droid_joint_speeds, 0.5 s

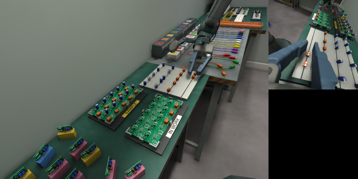R joints 31 76 78 42 77 19, 517 -106 48, -14 84 -52, 99 17 1, 18. Torso joints 316. Base. Camera 285 518 424, 57 -57 -59, -75 -65 -9

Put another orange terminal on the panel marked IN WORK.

[0.02, 0.05, -0.01, 0.04, -0.04, -0.02, 0.80, 0.000, 0.000, 0.000, 0.000]
